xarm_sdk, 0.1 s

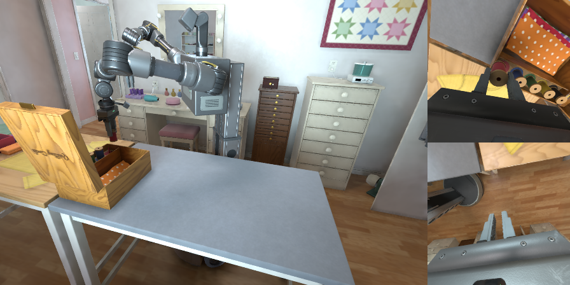R 430 -300 332, 0 1 -100, 87 -50 0, 15. L 527 104 185, 0 0 -100, 35 94 0, 35. Base. Camera 375 1159 590, -30 -85 -42, -95 32 3
right.set_servo_cartesian([429.5, -299.5, 332.3, -179.8, -0.3, 60.0])
right.set_gripper_position(116)
left.set_servo_cartesian([527.1, 103.8, 184.7, -179.9, -0.1, 159.4])
left.set_gripper_position(268)
base.move(0.0, 0.0, 0.0)

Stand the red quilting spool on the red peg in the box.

right.set_servo_cartesian([429.5, -299.8, 332.1, -179.7, -0.3, 60.0])
left.set_servo_cartesian([553.3, 112.7, 172.7, -180.0, 0.1, 165.5])
left.set_gripper_position(221)
